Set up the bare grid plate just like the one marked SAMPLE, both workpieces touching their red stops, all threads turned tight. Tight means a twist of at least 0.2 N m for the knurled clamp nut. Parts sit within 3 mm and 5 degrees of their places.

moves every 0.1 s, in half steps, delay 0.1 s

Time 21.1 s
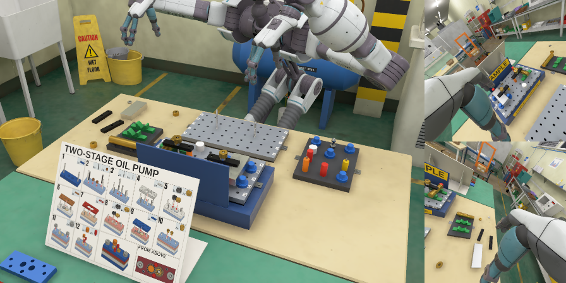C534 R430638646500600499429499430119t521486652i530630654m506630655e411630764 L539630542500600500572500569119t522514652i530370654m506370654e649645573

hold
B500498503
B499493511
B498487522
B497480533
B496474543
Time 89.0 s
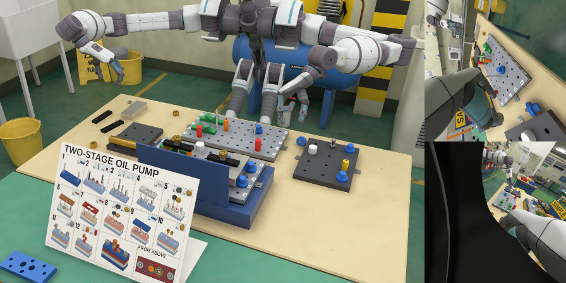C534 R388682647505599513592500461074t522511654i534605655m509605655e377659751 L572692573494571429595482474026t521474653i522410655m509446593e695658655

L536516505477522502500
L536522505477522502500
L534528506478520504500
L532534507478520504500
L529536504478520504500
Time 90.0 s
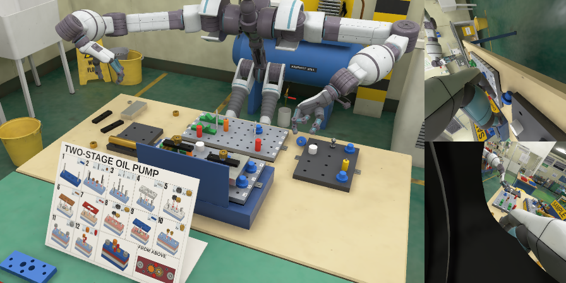C534 R388682647505599513592500461074t522511654i534605655m509605655e377659751 L585706574465540415585474453027t521475653i522410655m509446593e708652679

hold
hold
hold
L500508500499498498500
L497518499498494496500
L496522500496494497500
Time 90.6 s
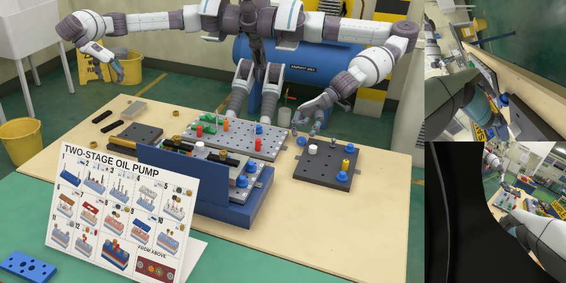C534 R388682647505599513592500461074t522511654i534605655m509605655e377659751 L585708574465539415584473453027t521475653i522410655m509446593e708652679

L496520500497496499500
L498518501
L500516500
L502510499
L500506500
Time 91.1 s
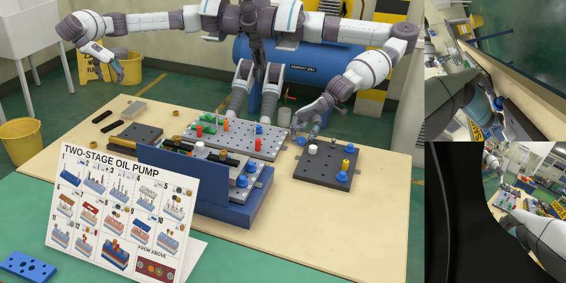C534 R388682647505599513592500461074t522511654i534605655m509605655e377659751 L584714574468538413585472456027t521475653i522410655m509446593e707653677

L500504500
hold
hold
hold
Lt500496500i500504500
L499500498t500495500i500506500
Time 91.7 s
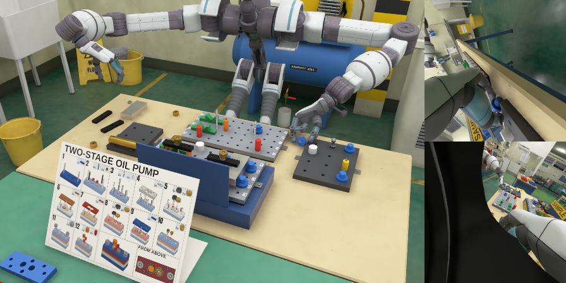C534 R388682647505599513592500461074t522511654i534605655m509605655e377659751 L584715574468538413585472456026t521474653i522410655m509446593e707653677

Lt500495500
Lt500496500i501506500
L500494500t500496500i501506500
L500490500t500498499i500503499m500500499
L500482500t500494499i501507498m500500497
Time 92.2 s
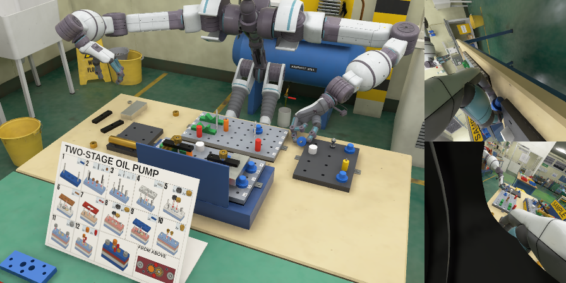C534 R388682647505599513592500461074t522511654i534605655m509605655e377659751 L584714574468538413585472456018t522469653i523416655m509446593e707653677

L500478500t501490498i502511497m500501496
L502476499i502511497m500500496
L502476499t500493498i501510498m500500496
L501484497t500496499m500500496
Lt500496499i501504499m500500496
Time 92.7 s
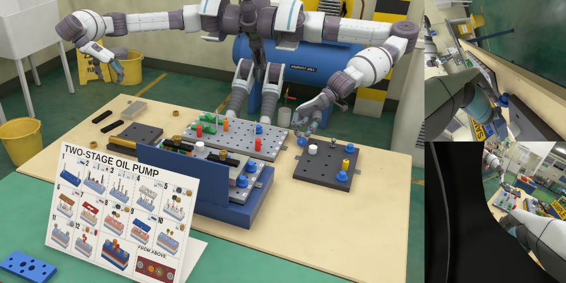C534 R388682647505599513592500461074t522511654i534605655m509605655e377659751 L584708574468538413585472456001t522458651i524428652m509446587e707652678

Lt500497500i500503500m500500496
Lt499506503i499493503m500500508
Lt499504502i499495503
Lt499500502i499498502
Lt500495501i500503501
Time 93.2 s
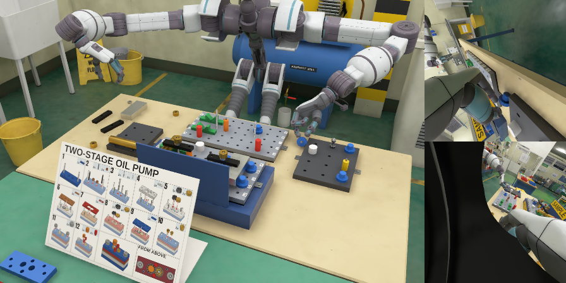C534 R388682647505599513592500461074t522511654i534605655m509605655e377659751 L584708574468538413585472456004t522460653i524425655m509446592e707652678

Lt500495500i501505500
Lt500494500i501506500
Lt500494500i501506500
Lt500501500i500501500
L500498500502498499500t500506500i499493499
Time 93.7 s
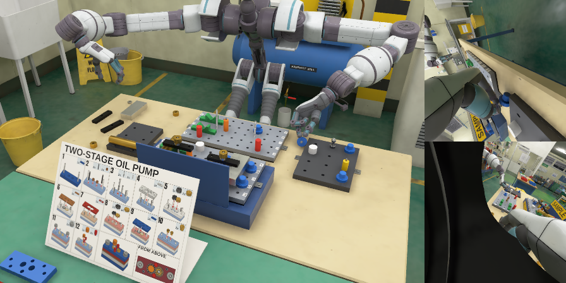C534 R388682647505599513592500461074t522511654i534605655m509605655e377659751 L584708574468538413585472456000t522453654i525431656m509446593e707652678

L499496498504494498500t500511499i498485499
L499496498507490497500t500512500i498484498
L499496498511484495500t500512500i499489500
L496498497513480494500t500511500i499492500
L496500495513478494500t500509500i499494501
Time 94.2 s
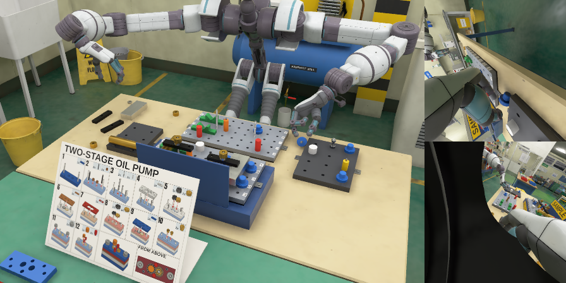C534 R388682647505599513592500461074t522511654i534605655m509605655e378659751 L584708574475543413588472461015t522466653i523415654m509446593e707653677

L498502496512480492500
L499502498510484493500
L499502498507490497500
L499502498504494498500
hold
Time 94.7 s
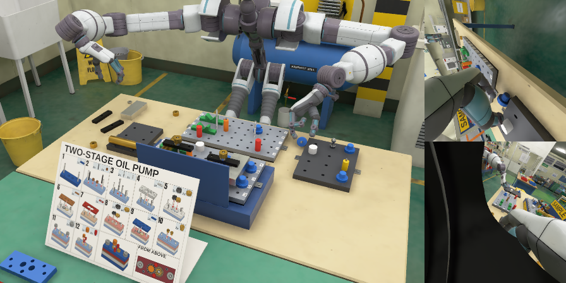C534 R388682647505599513592500461074t522511654i534605655m509605655e377659751 L584709573491553415591470472026t521474653i522409655m509446593e705655672

hold
hold
L498508501
L499516503502502499500
L499520503
L498520501
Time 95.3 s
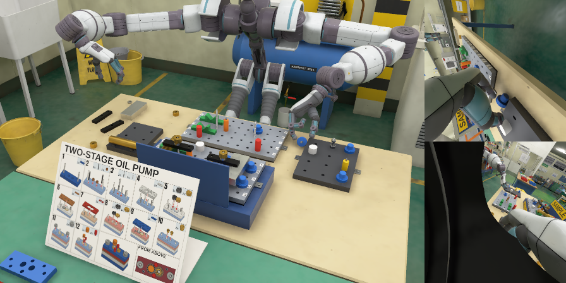C534 R388682647505599513592500461074t522511654i534605655m509605655e378659751 L584710573492553415591470472026t521474653i522409655m509446593e704656671

L498518501
L500514500
L500508500
L500504500
L500502500
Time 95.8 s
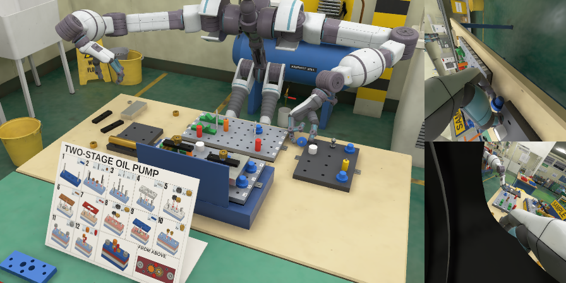C534 R388682647505599513592500461074t522511654i534605655m509605655e377659751 L584714573491553416591470471026t521474653i522409655m509446593e704656671

hold
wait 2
Lt500495500i500504500
Lt500494500i501506500
Lt500494500i501506500
Lt500495500i500501500
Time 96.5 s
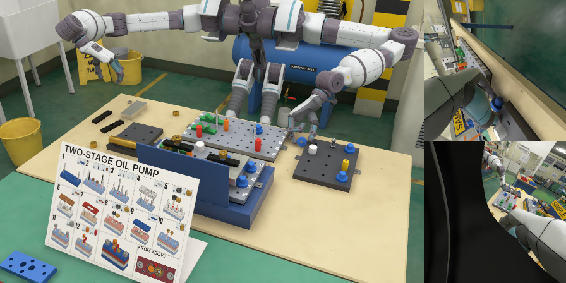C534 R388682647505599513592500461074t522511654i534605655m509605655e377659751 L584715573491553416591470471023t521472653i522411655m509446593e704656671

Lt500496500
Lt500498499i500505499m500500499
Lt500495498i501511498m500500497
Lt501490498i502516497m500501496
Lt501489498m500500496
Lt501488498i502514497m500500496
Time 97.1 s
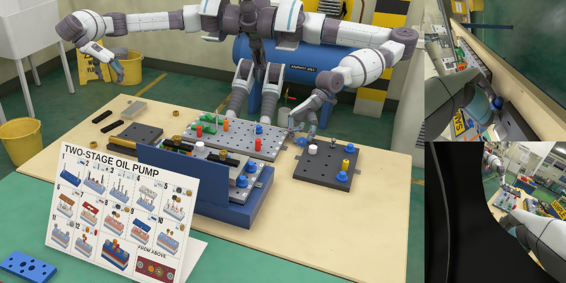C534 R388682647505599513592500461074t522511654i534605655m509605655e377659751 L584715573491553416591470471017t522467653i522415655m509446591e704656670

Lt501488497m500500496
Lm500500496
L502500499499500498500m500500496
hold
Lm500500496
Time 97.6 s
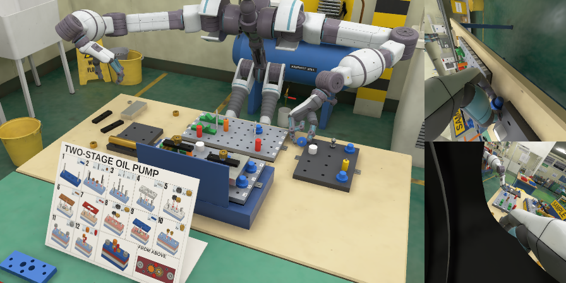C534 R388682647505599513592500461074t522511654i534605655m509605655e377659751 L584715573491553416591470471016t522467653i522415655m509446584e704656670

L500498500
L500494500
L500488500m500499498
L498482501
L498476501
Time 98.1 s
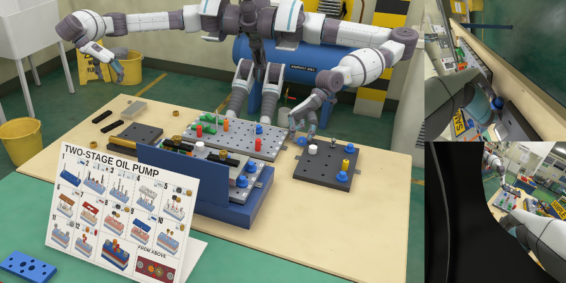C534 R388682647505599513592500461074t522511654i534605655m509605655e378659751 L584714573492553416591469471016t522467653i522415655m509446580e704656670

L496472502
L498476501
L498486501
hold
hold
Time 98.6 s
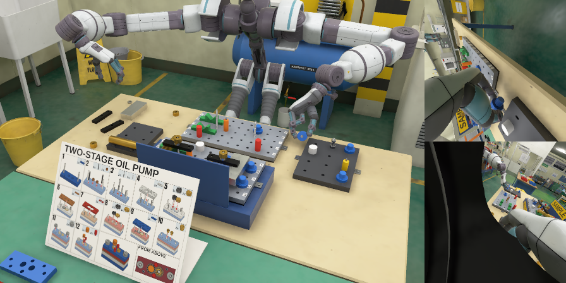C534 R388682647505599513592500461074t522511654i534605655m509605655e378659751 L583708573492553416591469471017t522467653i522415655m509445579e704656671

hold
L497488499514496498500
L495474498529492495500
L488470497537490494500
L485476496540488495500
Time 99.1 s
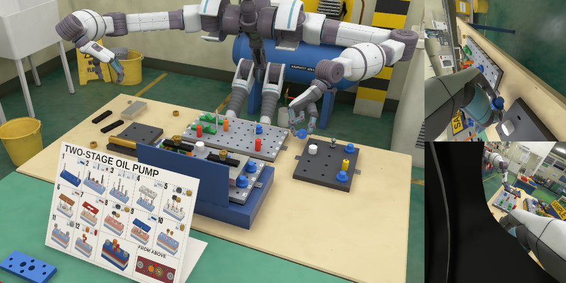C534 R388682647505599513592500461074t522511654i534605655m509605655e378659751 L583705574496564423591471471017t522467653i522415655m509445579e702657667

L483478497540488495500
L483482497541488494500e459510435
L481484498541490494500
L480488496539490493500
L480492496540488495500
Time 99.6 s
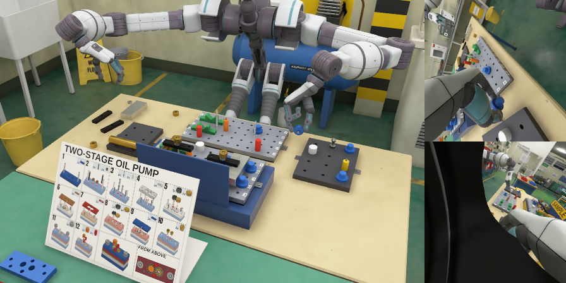C534 R388682647505599513592500461074t522511654i534605655m509605655e378659751 L579702574505587450592477469017t522467653i522415655m509445579e693660652

L482492495540488495500
L485494496540488495500
L485494496540490495500
L483496497539490497500
L482498495539488497500e456504459
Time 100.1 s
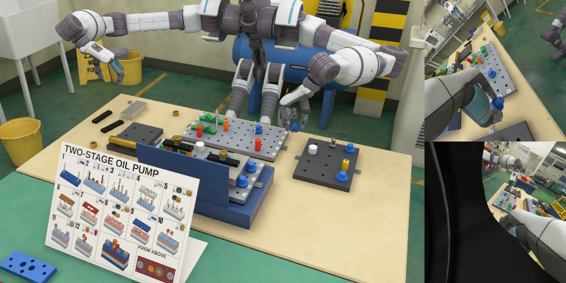C534 R388682647505599513592500461074t522511654i534605655m509605655e377659751 L575701575512598484594483471017t522467653i522415655m509445579e680663638

L484498494538488496500e458502462
L484498494539490497500e456506463
L485500496539490497500e458510467
L485502496539490497500e460512470
L485502496539490497500e461510472
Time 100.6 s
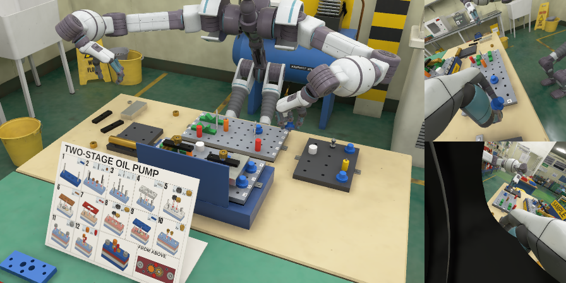C534 R388682647505599513592500461074t522511654i534605655m509605655e377659751 L571701575515597520597490476017t522467653i522415655m509445579e669665628

L485504496539490499500
L485504496539490499500
L485506496539488499500
L483508497538488500500
L484510499538490500500
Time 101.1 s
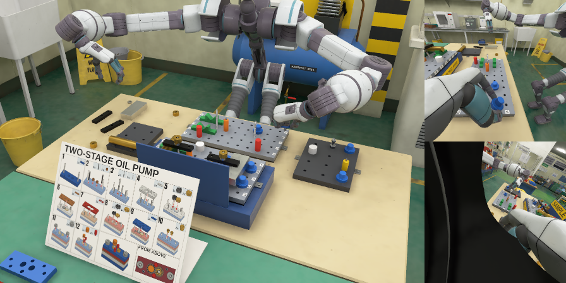C534 R388682647505599513592500461074t522511654i534605655m509605655e377659751 L567701576512583554599497483017t521467653i522415655m509445579e659669622

L484512499538490502500
L484514499538490502500
L486518498538490502500e473524490
L488524499538490500500
L493530499529492502500
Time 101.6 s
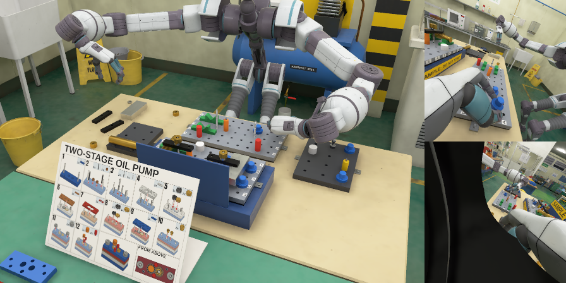C534 R388682647505599513592500461074t522511654i534605655m509605655e377659751 L562703576505562578600503491017t521467653i522415655m509445579e651676619

L496532502519496502500
L500522500509498500500
hold
hold
hold
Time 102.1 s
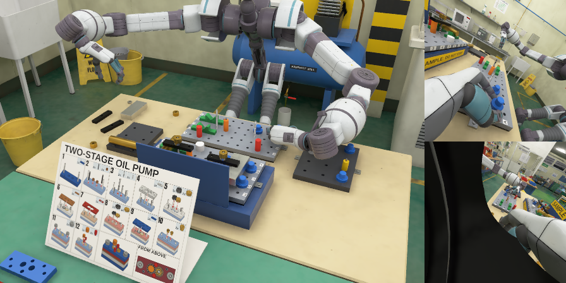C534 R388682647505599513592500461074t522511654i534605655m509605655e378659751 L562709576502549587600504496017t521467653i522415655m509445579e648681618

Le501490497
Le505474496
Le503464492
Le504462494
Le504462494
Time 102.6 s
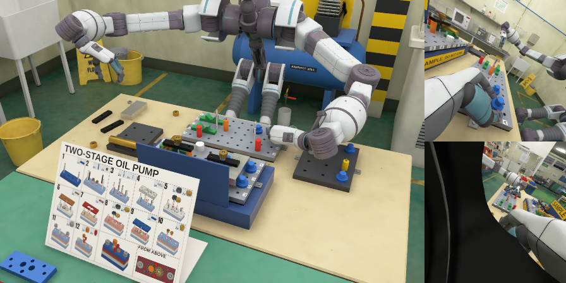C534 R388682647505599513592500461074t522511654i534605655m509605655e378659751 L561709576502549587600504495017t521467653i522415655m509445579e648677618

Le501464493
Le499466494
hold
hold
hold
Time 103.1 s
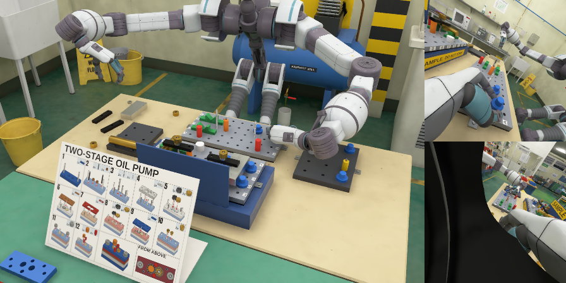C534 R388682647505599513592500461074t522511654i534605655m509605655e378659751 L561709576502549587600504495017t521467653i522415655m509445579e649669616

L498500501
L496502502501500497500
L498504501
L500504500e496496495
L500506500e499496498
L500506500
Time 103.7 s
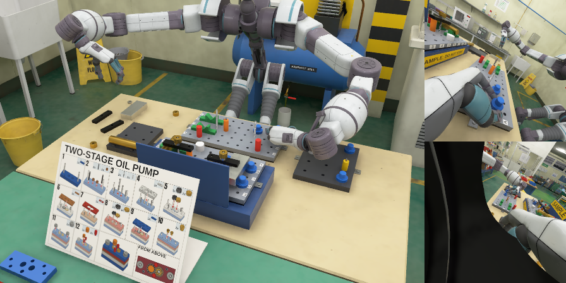C534 R388682647505599513592500461074t522511654i534605655m509605655e378659751 L561710577503549587600503495017t521467653i522415655m509445579e648669616

L500510500
L500508500
L500508500
L500506500
hold
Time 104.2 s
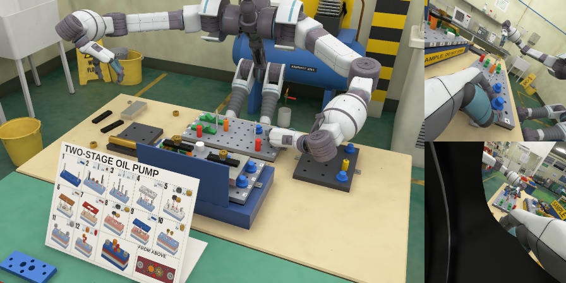C534 R388682647505599513592500461074t522511654i534605655m509605655e377659751 L561712577503549587600503496017t521467653i522415655m509445579e648669616

hold
hold
Lt500494499i501507499
Lt499500500i500501500
Lt500501500i500499500
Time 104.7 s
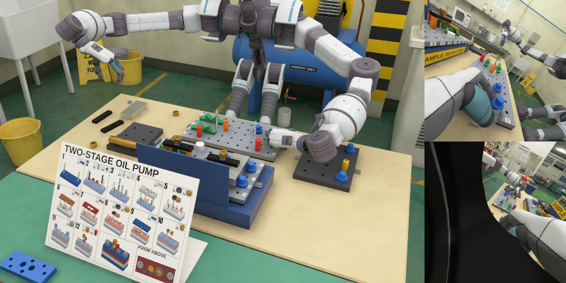C534 R388682647505599513592500461074t522511654i534605655m509605655e377659751 L561712576503549587600502495017t523467653i522414655m509445579e648669616

hold
Lt499501500i500500499
Lt499502500i500499500
Lt499506500i499495500m500500501
Lt498508500i499494500m500501507
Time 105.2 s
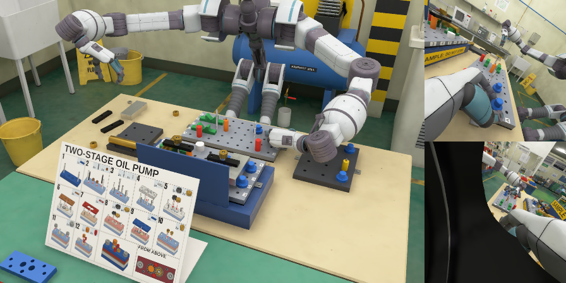C534 R388682647505599513592500461074t522511654i534605655m509605655e377659751 L561712577503549587600503496020t523469653i522412655m509445579e648669616

Lt498508500i500497500m500502509
Lm500501509
Lt499500500m500499507
Lt500498500
hold
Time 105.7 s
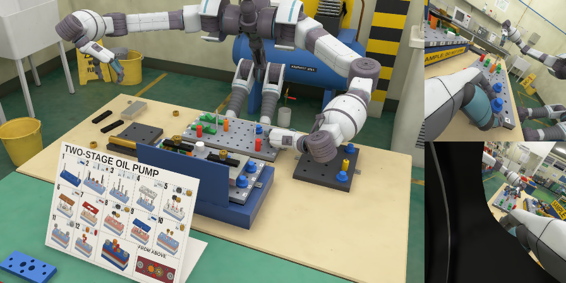C534 R388682647505599513592500461074t522511654i534605655m509605655e377659751 L561712577503549587600503496030t521477653i522408655m509446590e648669616

Lm499500501
hold
L500492500m500500501
L500480500
L500464500498500501500
L501450502496498500500e516472506
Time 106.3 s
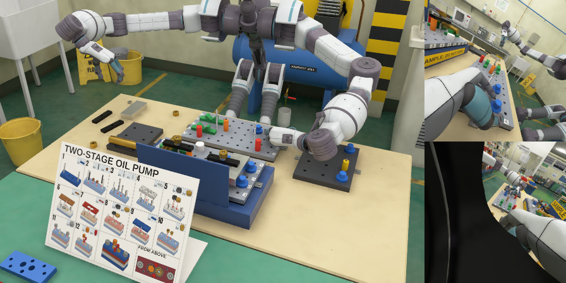C534 R388682647505599513592500461074t522511654i534605655m509605655e377659751 L561709577503549587600503496028t521475653i522408655m509446593e648669616

L503434501488494499500e530460512
L504422500480488500500e544456519
L511418499473486499500e555452527
L516416497471484498500e556450531
L527428492471484498500e556458536
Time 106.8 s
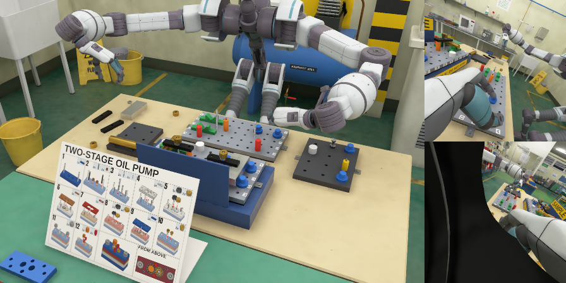C534 R388682647505599513592500461074t522511654i534605655m509605655e378659751 L562691576497562578600502503028t521475653i522408655m509446593e657659620

L542448485475484498500e552470535
L551470481479488499500e544480533
L550488479484492499500e531488523
L536498483490494498500
hold
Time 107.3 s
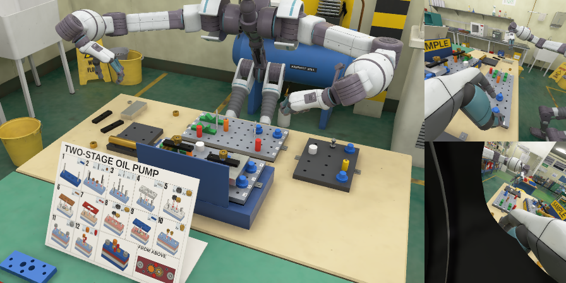C534 R388682647505599513592500461074t522511654i534605655m509605655e378658751 L572682572490576564599502513028t521475653i522408655m509446593e669652628

L504502498
hold
hold
Lt500501501i500498500m500500501
Lt500509502i501489502m499500513
Lt500522502i504477502m498482542
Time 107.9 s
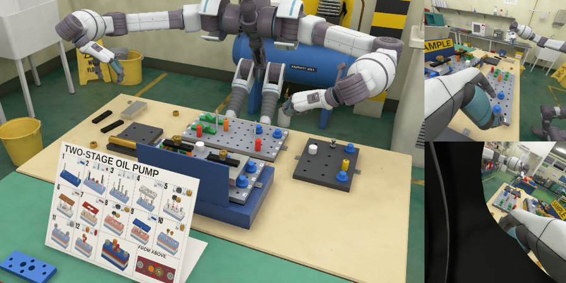C534 R388682647505599513592500461074t522511654i534605655m509605655e378658751 L574682571489577563599502515029t521476654i522407655m509446594e670651628

Lt500528500i507473500m499447556
Lt500528497i509478498m501431544
Lt500518496i508485496m502450517
Lm502474502
Lm501488499
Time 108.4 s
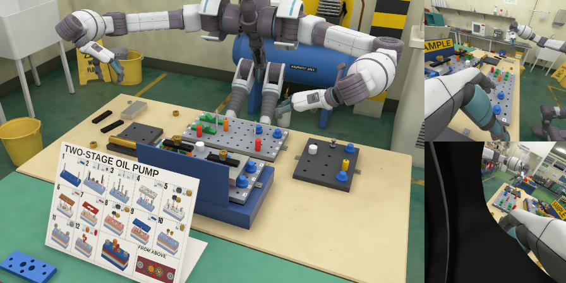C534 R388682647505599513592500461074t522511654i534605655m509605655e378658751 L574682571489577563599502515114t521512652i533375655m508379655e670651628

hold
Lt500501500
L504500498498500501500t500491502i500499499m500504500
L514498496496498500500t500487502i500502499m500508500
L525498493493498499500t500485501i500505499m500511500
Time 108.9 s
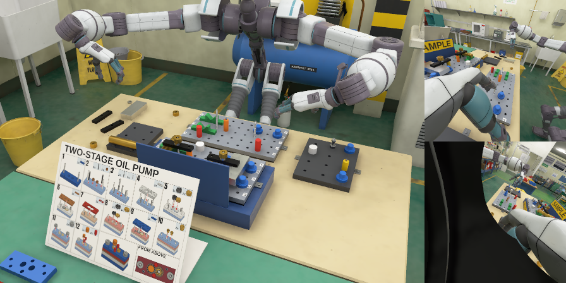C534 R388682647505599513592500461074t522511654i534605655m509605655e378658751 L574682570489577562599502515114t521509653i533377656m509373654e670651629

L532498492493496499500t500488500i500507499m500511500
L535500490492496497500t500489500i500508499m500511500
L541500490489494496500t500490500i500509500m500510500
L545498488486492498500t500489500i500510500m500510500
L547496487483492497500t500489500i501510500m500511500
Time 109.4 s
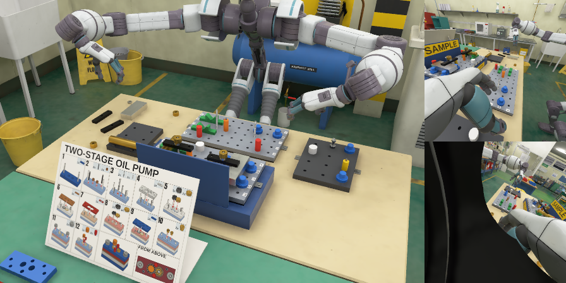C534 R388682647505599513592500461074t522511654i534605655m509605655e378658751 L582683568489582557598501518083t521491653i533388655m509388654e675651632

L550498488482492495500t500490500i500510500m500511500e532488531
L550498488482490495500t500491500i500510500m500511500
L550496488482490495500t500492500i500511500m500511500
L549496486481490493500t500492500i500511500m500511500
L547500487481490493500t500502500i500503500m500500501
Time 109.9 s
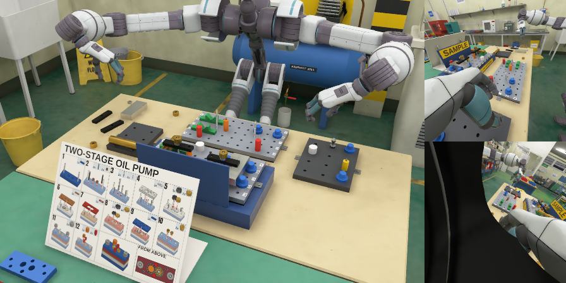C534 R388682647505599513592500461074t522511654i534605655m509605655e377659751 L596682563487590541596501527048t521475653i534406655m509408654e683649640

L546500490481490493500t500498500i500502500m500501500
L546502490481490493500t500501500i500502500m500502500
L546502490481490493500t500496500i500506500m500506500
L547506487481488493500t500498500i500502500m500501500
L547510487483490492500t501492499i500504499m500503499
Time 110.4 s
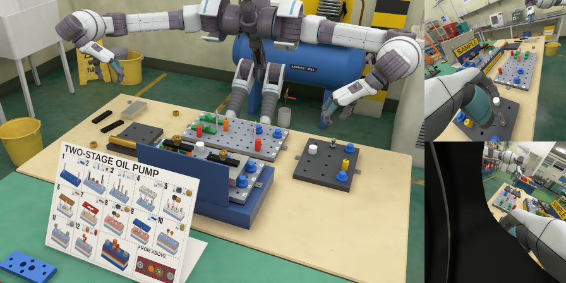C534 R388682647505599513592500461074t522511654i534605655m509605655e377659751 L607683560490596526594501535041t521473653i533412655m509412655e691650649

L547516487482490491500t500499500i500501500m500501500
L545522488482490491500t500499500i500502500
L542526491483490492500t499502500i500499500
L536530492486492493500t499500500i501500500
L528534494488494493500i500499500
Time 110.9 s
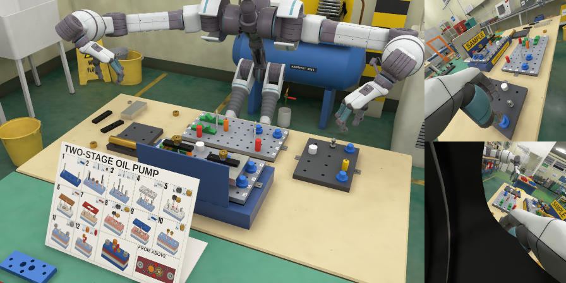C534 R388682647505599513592500461074t522511654i534605655m509605655e377659751 L621688555495600508589501545036t521470653i533414654m509414655e697651658

L519540493490494493500
L512542497491494495500
L506538499
L504532500496498497500i500501500
L500530500497500499500
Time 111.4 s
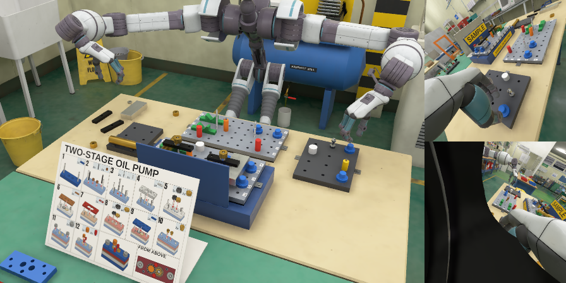C534 R388682647505599513592500461074t522511654i534605655m509605655e377659751 L625698554499600501587500548035t521470653i533414655m509414655e700653663

L500526500
L500516500
hold
hold
L498512501
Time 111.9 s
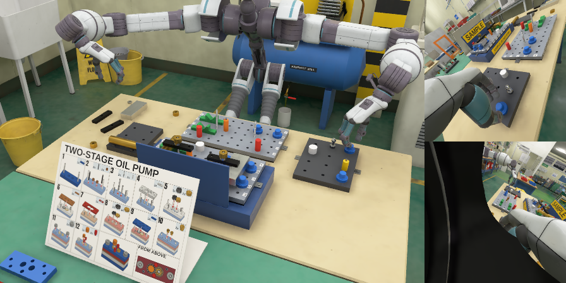C534 R388682647505599513592500461074t522511654i534605655m509605655e377659751 L625703554500600500587500548035t521470653i533415654m509414655e700653663

L496524502498500501500
L496528502
L498522501
L500514500
hold
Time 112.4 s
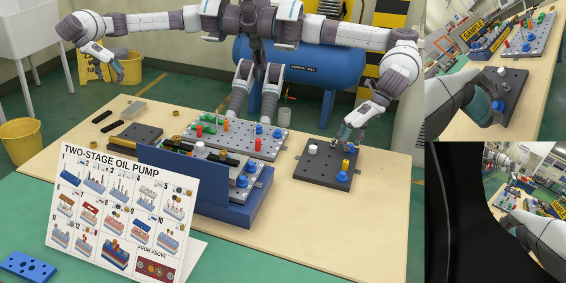C534 R388682647505599513592500461074t522511654i534605655m509605655e377659751 L624708554499600500588501548035t521470653i533415654m509414655e700654664

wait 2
Lt500497500i500503500m500504500
Lt500495500i500505500m500505500
Lm500505500
Lt500496500i500505500m500505500
Lt500496500i500505500m500505500
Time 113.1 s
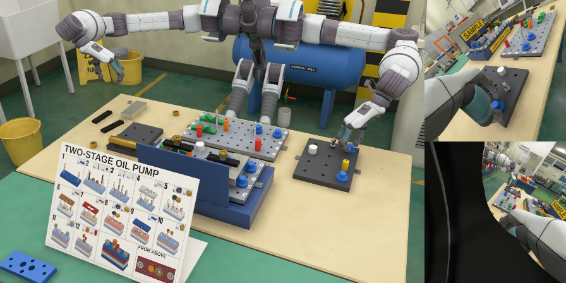C534 R388682647505599513592500461074t522511654i534605655m509605655e377659751 L624708554499600500587501548026t521466653i533419655m509418655e700654664

Lt500496500i500505500m500505500
Lt500496500i500505500m500505500
Lt500496500i500505500m500505500
Lt500501500i500505500m500501500
Lt500497499i500501499m500502499
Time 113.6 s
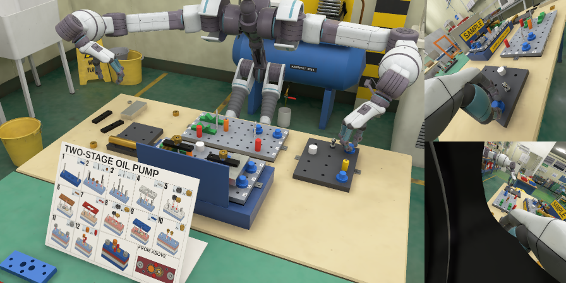C534 R388682647505599513592500461074t522511654i534605655m509605655e377659751 L624708554499600500587501548015t521461653i534426655m509425655e700654664

Lt501491497i499503498m500505497
Lt501486496i499504498m500506497
L500492500t501488497
L500478500
L497460499t501489497i499505499m499506498e501490497
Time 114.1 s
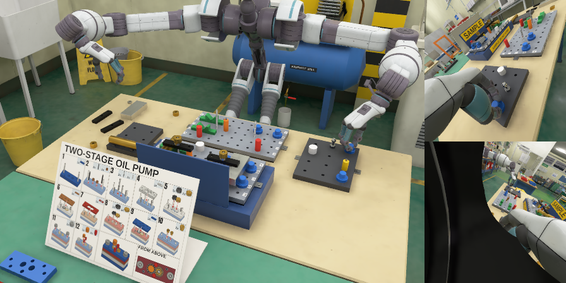C534 R388682647505599513592500461074t522511654i534605655m509605655e377659751 L624708554499600500587501548013t521460653i534427654m509426654e701654664

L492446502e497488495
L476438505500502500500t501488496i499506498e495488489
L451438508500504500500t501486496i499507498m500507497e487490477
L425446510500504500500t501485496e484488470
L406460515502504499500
